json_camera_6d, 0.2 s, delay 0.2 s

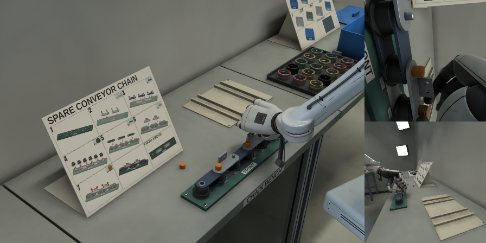R 261 35 1636, 28 20 94, -89 -33 33, 12, tips 24 42 155, 25 90 157, 9 61 101, -14 58 87, -31 57 78. Base. Camera 968, 3 -84 -54
{"arm": {"position": [0.261, 0.035, 1.636], "rotation": [-0.373, 0.924, -0.082, -0.886, -0.328, 0.329], "gripper": 0.012, "thumb": [0.024, 0.042, 0.155], "index": [0.025, 0.090, 0.157], "middle": [0.009, 0.061, 0.101], "ring": [-0.014, 0.058, 0.087], "little": [-0.031, 0.057, 0.078]}, "base": [0.000, 0.000, 0.000]}

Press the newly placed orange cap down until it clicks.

{"arm": {"position": [0.264, 0.029, 1.634], "rotation": [-0.330, 0.939, -0.096, -0.890, -0.276, 0.363], "gripper": 0.010, "thumb": [0.025, 0.044, 0.155], "index": [0.025, 0.090, 0.157], "middle": [0.009, 0.062, 0.105], "ring": [-0.014, 0.057, 0.092], "little": [-0.030, 0.054, 0.082]}, "base": [0.000, 0.000, 0.000]}
